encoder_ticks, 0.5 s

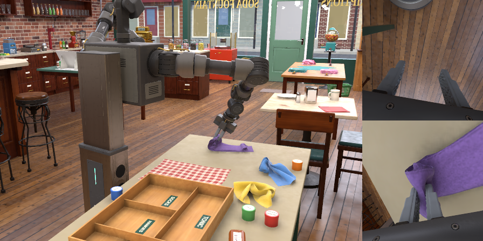R joints 86 62 -123 111 -41 8 -54, 391 -321 60, -7 45 -89, 13 -88 -46, 12. L joints 133 22 -146 132 -39 10 -173, 412 238 248, 0 0 -100, -7 100 0, 59. Torso joints 794. Base. Camera -1203 -1214 657, 79 56 -26, 58 -82 0
3031,2751,651,3314,1587,2142,1436,12,3567,2299,382,3546,1605,2161,85,59,794,0,0,2048

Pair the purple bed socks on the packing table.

2982,2729,641,3125,1620,2453,1224,8,3566,2299,382,3546,1605,2161,84,59,794,0,0,2048
